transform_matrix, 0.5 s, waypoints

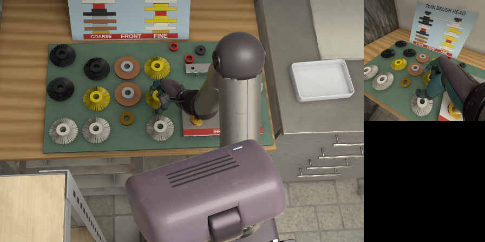R 454 148 149, -2 50 -87, 100 4 0, 38, tips 15 10 124, 15 83 125, 6 44 74, -10 40 66, -22 40 59. Base. Camera -134 249 1411, 37 -13 -92, -15 -99 8
matrix: -0.028 0.999 -0.022 0.454 0.866 0.035 0.499 0.148 0.500 -0.005 -0.866 0.149; gripper: 0.038; thumb: 0.015 0.010 0.124; index: 0.015 0.083 0.125; middle: 0.006 0.044 0.074; ring: -0.010 0.040 0.066; little: -0.022 0.040 0.059
base: 0.000 0.000 0.000

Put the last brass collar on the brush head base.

matrix: -0.310 0.934 -0.179 0.465 0.808 0.358 0.468 0.232 0.501 0.000 -0.866 0.054
